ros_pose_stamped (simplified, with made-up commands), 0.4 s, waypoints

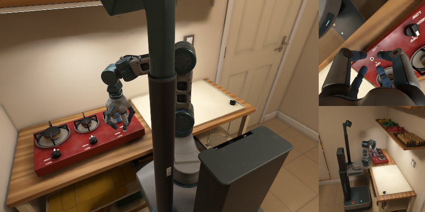R 374 169 128, 1 -1 -100, 99 12 1, 45, tips 0 -32 157, 32 0 157, 0 32 157, -32 0 157. Base. Camera -341 304 711, 74 -35 -57, -45 -89 -3
pose: {position: {x: 0.3740, y: 0.1685, z: 0.1280}, orientation: {x: 0.665, y: 0.747, z: 0.001, w: 0.009}}
gripper: {position: 0.0447}
thumb: {thumb_x: 0.0000, thumb_y: -0.0321, thumb_z: 0.1571}
index: {index_x: 0.0317, index_y: 0.0000, index_z: 0.1575}
middle: {middle_x: 0.0000, middle_y: 0.0316, middle_z: 0.1572}
ring: {ring_x: -0.0322, ring_y: 0.0000, ring_z: 0.1571}
base: {forward: 0.0000, left: 0.0000, turn_left: 0.000}

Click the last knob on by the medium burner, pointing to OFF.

pose: {position: {x: 0.3741, y: 0.0246, z: 0.1267}, orientation: {x: 0.649, y: 0.761, z: -0.004, w: 0.007}}
gripper: {position: 0.0451}
thumb: {thumb_x: 0.0000, thumb_y: -0.0322, thumb_z: 0.1571}
index: {index_x: 0.0319, index_y: 0.0000, index_z: 0.1574}
middle: {middle_x: 0.0000, middle_y: 0.0324, middle_z: 0.1570}
ring: {ring_x: -0.0323, ring_y: 0.0000, ring_z: 0.1570}
